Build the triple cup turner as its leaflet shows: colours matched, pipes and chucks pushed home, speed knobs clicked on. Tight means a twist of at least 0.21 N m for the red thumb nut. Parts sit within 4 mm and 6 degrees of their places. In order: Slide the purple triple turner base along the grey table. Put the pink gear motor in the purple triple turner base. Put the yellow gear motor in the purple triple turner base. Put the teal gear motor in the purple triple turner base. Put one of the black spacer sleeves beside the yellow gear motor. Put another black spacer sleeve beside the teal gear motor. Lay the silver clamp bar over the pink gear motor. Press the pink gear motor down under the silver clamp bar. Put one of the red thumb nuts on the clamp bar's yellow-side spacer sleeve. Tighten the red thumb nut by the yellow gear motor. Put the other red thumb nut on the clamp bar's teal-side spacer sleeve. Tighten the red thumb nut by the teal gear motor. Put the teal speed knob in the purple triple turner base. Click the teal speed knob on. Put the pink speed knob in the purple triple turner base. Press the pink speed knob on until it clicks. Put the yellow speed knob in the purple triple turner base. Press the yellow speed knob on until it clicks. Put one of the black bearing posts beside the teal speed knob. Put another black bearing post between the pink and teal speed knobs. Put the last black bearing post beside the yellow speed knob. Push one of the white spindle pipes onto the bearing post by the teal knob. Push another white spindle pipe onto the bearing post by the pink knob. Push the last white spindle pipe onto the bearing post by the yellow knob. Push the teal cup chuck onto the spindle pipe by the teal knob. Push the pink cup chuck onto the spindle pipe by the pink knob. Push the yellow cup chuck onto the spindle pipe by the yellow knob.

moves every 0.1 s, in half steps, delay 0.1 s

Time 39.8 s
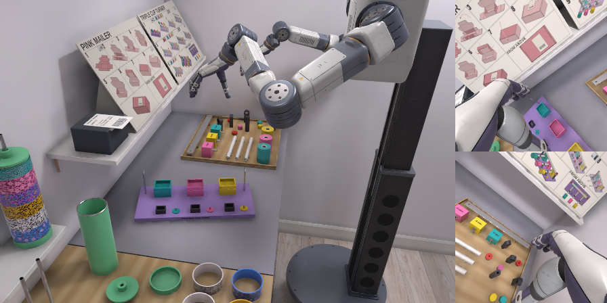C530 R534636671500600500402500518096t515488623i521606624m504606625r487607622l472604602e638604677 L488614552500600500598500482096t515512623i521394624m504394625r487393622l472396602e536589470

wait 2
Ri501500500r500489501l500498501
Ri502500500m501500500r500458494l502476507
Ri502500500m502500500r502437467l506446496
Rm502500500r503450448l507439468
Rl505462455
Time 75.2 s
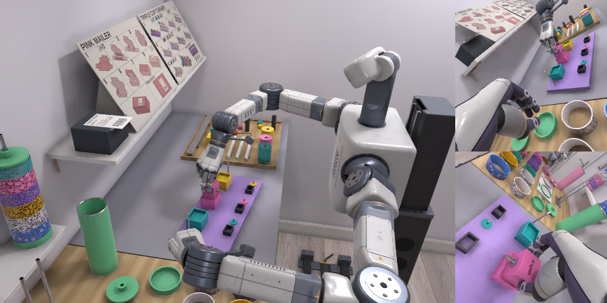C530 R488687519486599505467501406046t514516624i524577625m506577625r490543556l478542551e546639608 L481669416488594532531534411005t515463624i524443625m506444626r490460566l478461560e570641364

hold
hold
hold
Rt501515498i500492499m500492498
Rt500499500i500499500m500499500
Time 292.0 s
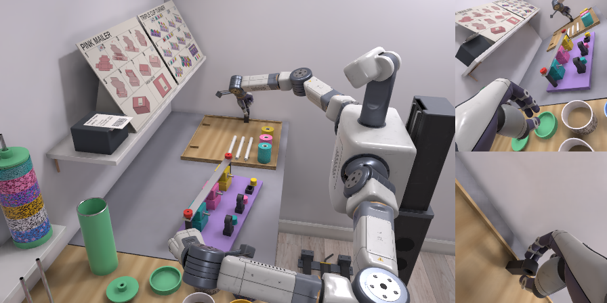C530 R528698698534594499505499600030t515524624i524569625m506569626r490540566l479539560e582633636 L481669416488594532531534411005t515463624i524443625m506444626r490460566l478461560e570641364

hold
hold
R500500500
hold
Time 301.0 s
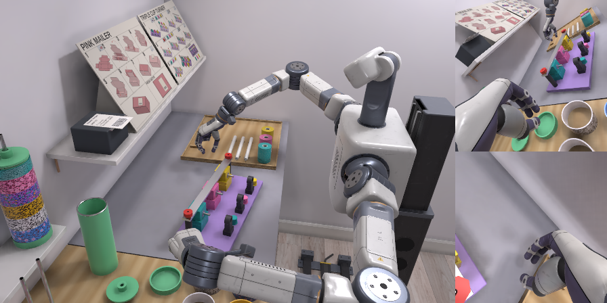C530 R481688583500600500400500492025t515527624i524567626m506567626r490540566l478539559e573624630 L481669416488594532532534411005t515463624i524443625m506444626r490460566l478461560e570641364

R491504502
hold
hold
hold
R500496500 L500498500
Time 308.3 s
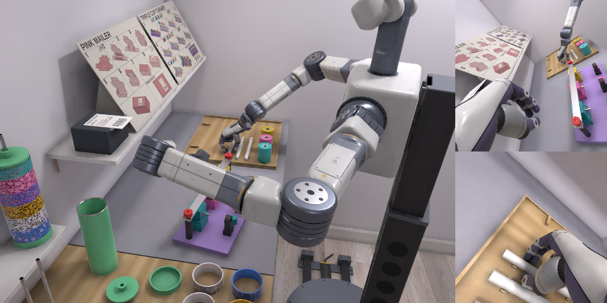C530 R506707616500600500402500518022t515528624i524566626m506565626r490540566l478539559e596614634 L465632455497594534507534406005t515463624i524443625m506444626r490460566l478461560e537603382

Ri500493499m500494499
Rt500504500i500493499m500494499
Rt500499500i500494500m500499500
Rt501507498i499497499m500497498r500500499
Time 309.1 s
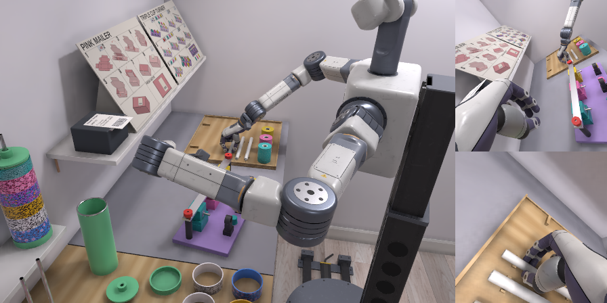C530 R506707616500600500402500518010t515534624i524559625m507559625r490540564l479539558e596614634 L465632455497594534507534406005t515463624i524443625m506444626r490460566l478461560e537603382

R499462502l501500498
R498458499r500500497l500500498
R500468500
Rr500501497l500500498
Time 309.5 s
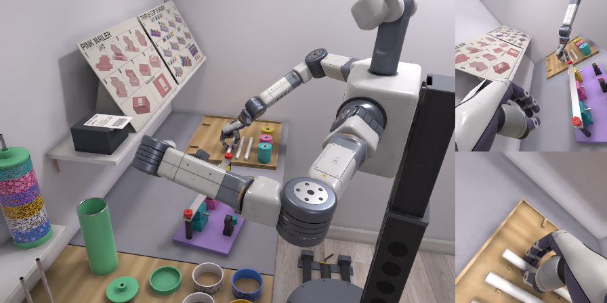C530 R506700616500600500402500519010t515534624i523559625m506559625r490540560l479540555e598610635 L465632455497594534507534406005t515463624i524443625m506444626r490460566l478461560e537603382

hold
Rr500501497l500501498
R500500500
R503496500 L500502503
R508480499r500501499l500501499 L507510515500502497500
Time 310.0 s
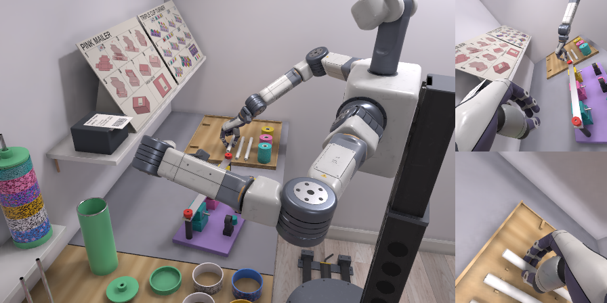C530 R506699616500600500402500519010t515534624i523559625m506559625r490541557l478541552e598610635 L465632455497594534507534406005t515463624i524443625m506444626r490460566l478461560e537603382

R518460496 L513520534498502496500
R541436487500498500500e548464519 L521536560495504489500
R567426472500494500500e567458523 L529550580494506488500
R572436434500484500500e556464518 L537564600493508485500
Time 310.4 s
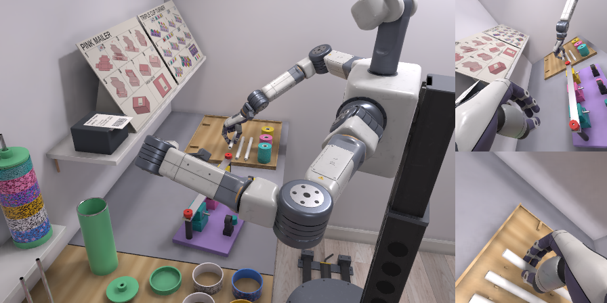C530 R511691615500600500402500518010t515534624i523559625m506559626r490542556l478542551e606604638 L467636463502595532507532406005t515463624i524443625m506444626r490460566l478461560e534609385

R562456389500472500500 L540570612492508484500
R542478358500462500500 L541574618491510481500
R532490348500458500500 L538574618491510481500
R527496345501456498500e447506484 L540576620492510480500
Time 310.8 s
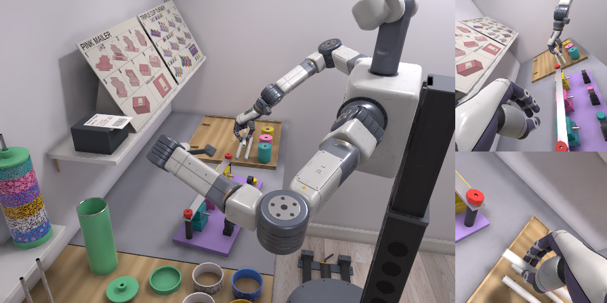C530 R522683595499600500400499500010t515534624i523559625m506559626r490542556l478542551e608603639 L475649483514595527504526404005t515463624i524443625m506444626r490460566l478461560e525622395

R529498346501456498500e434502480 L541574618493508483500
R529496346500456500500e424504473 L542572616493508483500
R529498346498458499500e418512466 L542574613492508484500
R526494347500458500500e413512457 L533572598493508485500e470546577
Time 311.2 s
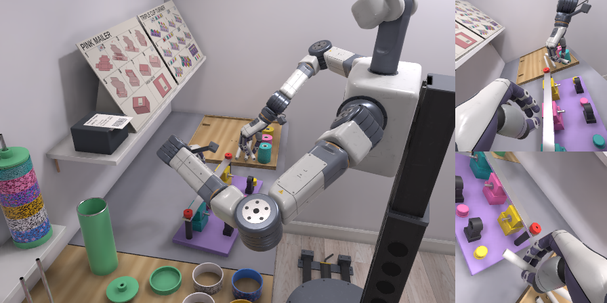C530 R527683565499600501404500471010t515534624i523559625m506559626r490542556l478542551e594604634 L484664505527594520501521402005t515463624i524443625m506444626r490460566l478461560e516634410

R528496348500458500500e404510446 L527570576495506489500
R530496344500456500500 L516560543497504493500
R529496346500456500500 L509546519
R527494345500456500500 L500536503
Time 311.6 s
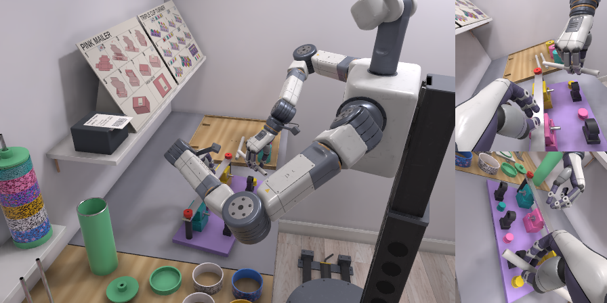C530 R532682537499600501416500446010t515534624i523559625m506559626r490542556l478542551e575606622 L489676518534593516499517401005t515463624i524443625m506444626r490460566l478461560e514640419

R526496347500458500500e402506403 L500530500
R529496346500458500500e405502388 L500528500
R528496348499458502500e416502381 L500526500
R529494346499456502500e425498375 L501526498
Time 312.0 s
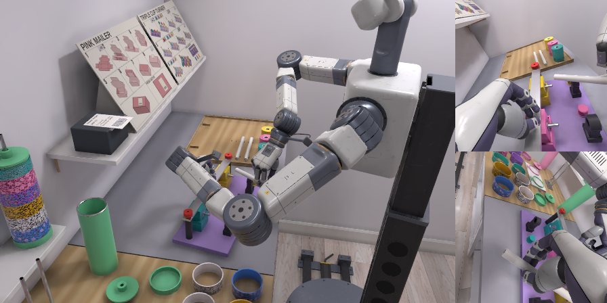C530 R537681508499600501434500425010t515534624i523559625m506559626r490542556l478542551e558607602 L489681519534592516499518402004t515463624i524443625m506444625r490460566l478461560e515641420

R527496345500456500500e438514374 L501532498m500499500
R525500348500458500500e457554378 L501534498t499501501
R523508354498460499500e480598387
R514540394498470499500e507630421 Lt499501501i500502500m500500501
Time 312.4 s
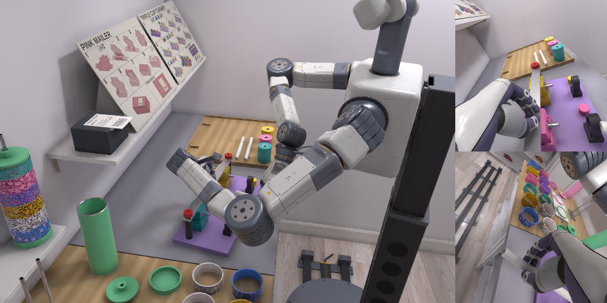C530 R543681478498600502457501410010t515534624i523559625m506559626r490542556l478542551e548615578 L489682519533593518499519402000t517459623i524443625m507444624r490460566l478461560e515642420

R504570439498482499500e530636455 Lt499498499i499504499m499502500r500500498l501500498
R487572483e538614488 Lt499495498i499505498m499504500r500500497l501500497
R478544504t501519493m499490495r499501500e532574503 Lt499497499
R476518510499500502500e519536508 Lm500502501r500500497l501500497
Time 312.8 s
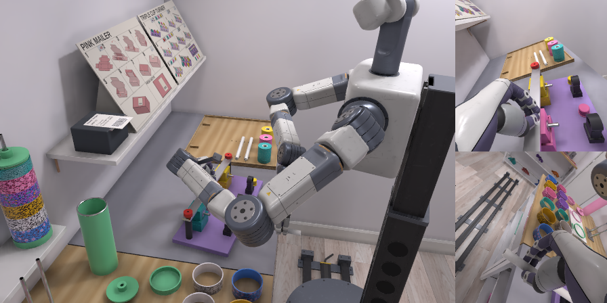C530 R544691467499600501468500405010t515534624i523559625m506559626r490542556l478542551e554636573 L489682519533593518499519402000t517456622i523446625m506446622r490460564l479461558e515642420

Lt499498499m500501501r500500497
Ll500500498
Lt499498499r500500497l500500498
Lt499496499i499504499m499503502l500500498
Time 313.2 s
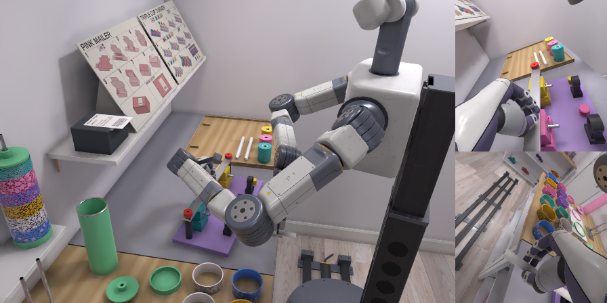C530 R543692468498600500468500405010t515534624i523559625m506559625r489543556l478542551e555638573 L489682519533593518499519402000t517455622i523446624m506446622r491460561l479461555e515642420

Lt500494498i499505499m499504501r500500497l500499498
Ll500499498
R493502500 Lt500496498i499504498m500503501r499499498
Lt500498499i499503499m500501502l500499499
R493502500 Lt499500500i500502499l500499499
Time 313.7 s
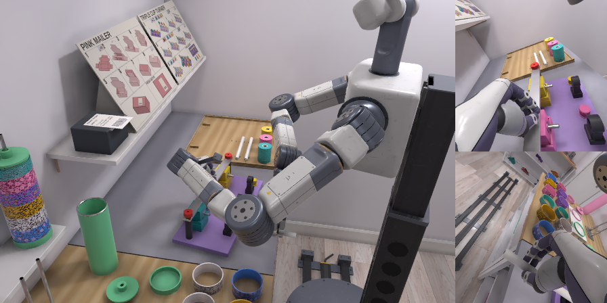C530 R542692468498600500468500405010t515534624i523559625m506559625r489543556l478542551e555638573 L489682520533593518499519402000t516455622i523446625m506447622r490459557l479460552e515642420

Lr500499499
Li500502499r500498499
Lm500500502
R492502501
R483502503502502501500e504508501
R475502507e508514503
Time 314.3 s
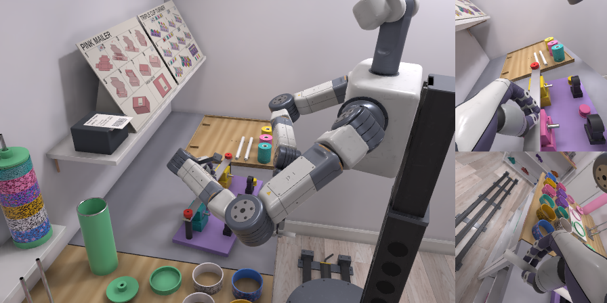C530 R541692468498600501468500405010t515534624i523559625m506559625r489543556l478542551e555638573 L489682519533593518499519402000t516455622i524446625m506446622r490457556l478459551e515642420

R475502507500500503500e511518505
R480502508e509514504 Lt500499500m500501502
R485502504 Li499503499
hold
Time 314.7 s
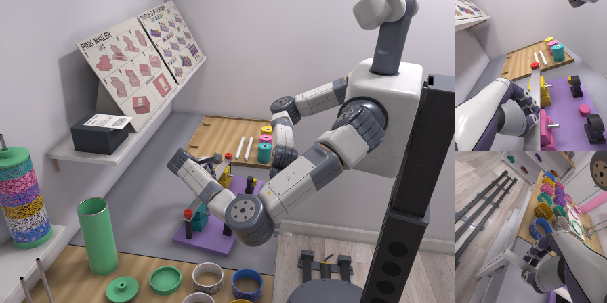C530 R539692469497600501468500405010t515534624i524559625m506559625r489543556l478542551e557641574 L489682519533593518499519402000t516455622i524446625m507446622r490457556l478459551e515642420

hold
Lt499500500i499502499
Rt500523491i498489496m500488494 Lt499501500
Rt503536482i497482492m499482490
R488502503t505544474i496477489m499477486
R478502507e506510502 Lt500498499i500504499m499502502
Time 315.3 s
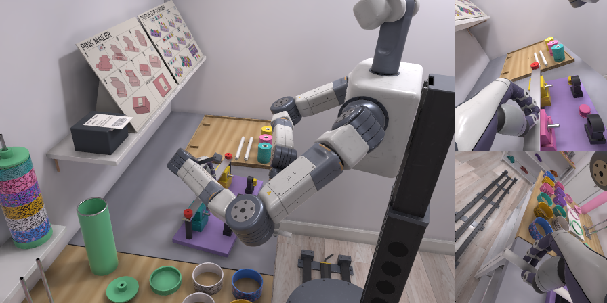C530 R539692469497600501468500405009t516534624i524559625m508558625r489543556l478542551e557641574 L489682519533593518499519402000t516455622i523445625m507446622r490457556l478459551e515642421

R465502512t504544474i495476489m496476486e512520504 Lt500497499
R451504517e518528503 Lt500496499
R442502523e516526502 Lm500503501
R435504525e509514504 Lt499507503i500498501m500498503r500502510l501502508
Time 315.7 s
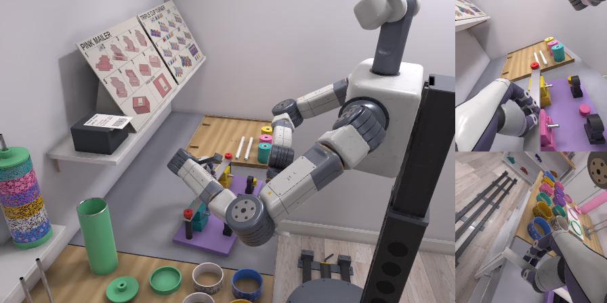C530 R536692470497600500469499405008t517535624i525559626m507559625r489543556l478542551e559645574 L489682519533593518499520402000t516455622i524446625m506446622r490457556l478459551e515642420

R434506527t505544473i494475488m497476486 Lt499508502
R437506523502502501500 Lm500497504
R442502523 Lt499510502r500500502l500500502
R454502519 Lt498510503m500497505
